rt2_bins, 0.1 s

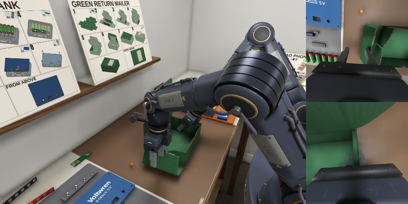R 517 -106 23, 51 4 -86, 8 -100 0, 9. L 465 215 96, 0 0 -100, 8 -100 0, 50. Base. Camera 192 696 593, 46 -77 -45, -86 -52 0

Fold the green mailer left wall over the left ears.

0 128 128 128 128 128 128 236 128 124 129 128 128 128 139 128 128 128
